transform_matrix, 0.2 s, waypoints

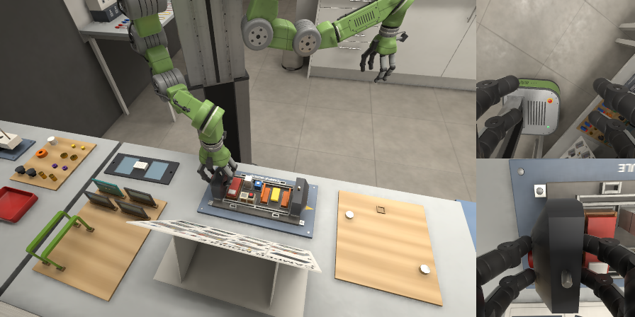R 396 -94 88, 1 0 -100, 50 87 0, 40, tips 19 -28 146, 18 29 146, -18 28 146, -18 -28 146. L 149 590 200, 0 0 -100, 100 5 0, 69, tips 18 43 147, 18 -42 146, -18 -42 147, -18 42 146. Base. Camera 943 -117 776, -66 11 -74, 24 97 -6
right matrix: -0.868 0.496 0.007 0.396 0.496 0.868 -0.003 -0.094 -0.008 0.001 -1.000 0.088; gripper: 0.040; thumb: 0.019 -0.028 0.146; index: 0.018 0.029 0.146; middle: -0.018 0.028 0.146; ring: -0.018 -0.028 0.146
left matrix: -0.048 0.999 0.004 0.149 0.999 0.048 0.003 0.590 0.003 0.005 -1.000 0.200; gripper: 0.069; thumb: 0.018 0.043 0.147; index: 0.018 -0.042 0.146; middle: -0.018 -0.042 0.147; ring: -0.018 0.042 0.146
base: 0.000 0.000 0.000

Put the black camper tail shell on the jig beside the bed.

right matrix: -0.868 0.496 0.007 0.396 0.496 0.868 -0.004 -0.094 -0.008 0.001 -1.000 0.088; gripper: 0.044; thumb: 0.019 -0.030 0.146; index: 0.018 0.031 0.146; middle: -0.018 0.029 0.146; ring: -0.018 -0.030 0.146
left matrix: -0.048 0.999 0.004 0.149 0.999 0.048 0.004 0.590 0.004 0.004 -1.000 0.200; index: 0.018 -0.043 0.146; middle: -0.018 -0.043 0.147; ring: -0.018 0.043 0.146
